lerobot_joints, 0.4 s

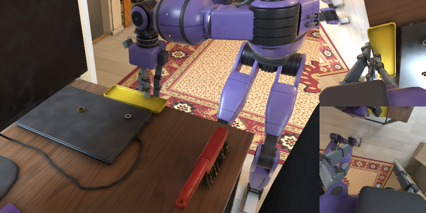R joints 125 147 -58 139 -51 106 -152, 254 -376 284, 0 0 -100, 0 -100 0, 128. L joints 129 9 -86 86 -88 80 14, 405 -284 28, 0 0 -100, 100 0 0, 2. Torso joints 312. Camera 1120 118 575, -72 -36 -59, -46 89 1
{"right_j1.pos": 125.0, "right_j2.pos": 146.6, "right_j3.pos": -58.2, "right_j4.pos": 138.9, "right_j5.pos": -50.9, "right_j6.pos": 105.9, "right_j7.pos": -151.7, "right_grip.pos": 100, "left_j1.pos": 129.0, "left_j2.pos": 9.2, "left_j3.pos": -86.0, "left_j4.pos": 86.0, "left_j5.pos": -87.6, "left_j6.pos": 79.8, "left_j7.pos": 14.4, "left_grip.pos": 2, "t1.pos": 311.7}

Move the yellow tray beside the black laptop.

{"right_j1.pos": 125.0, "right_j2.pos": 146.7, "right_j3.pos": -58.3, "right_j4.pos": 138.9, "right_j5.pos": -50.9, "right_j6.pos": 105.9, "right_j7.pos": -151.8, "right_grip.pos": 100, "left_j1.pos": 128.7, "left_j2.pos": 9.3, "left_j3.pos": -86.2, "left_j4.pos": 85.8, "left_j5.pos": -87.9, "left_j6.pos": 79.5, "left_j7.pos": 13.9, "left_grip.pos": 0, "t1.pos": 311.7}
